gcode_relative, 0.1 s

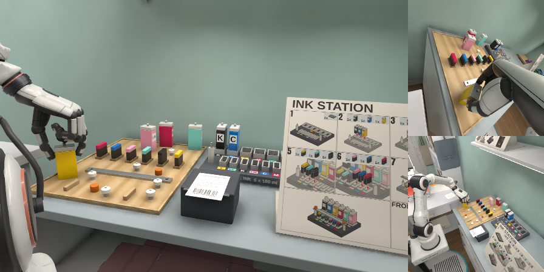R 514 289 88, -1 -1 -100, 67 -75 1, 28, tips 21 32 177, 22 101 178, 9 62 105, -14 57 94, -30 55 84. Base. Camera -72 -251 347, 93 23 -28, 24 -97 2

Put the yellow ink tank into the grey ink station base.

G91 G1 X0.4 Y0.0 Z1.5 A0.0 B0.0 C0.0 S25.6
M100 (thumb) -0.1 4.4 -0.9
M100 (index) 1.0 -4.5 -0.8
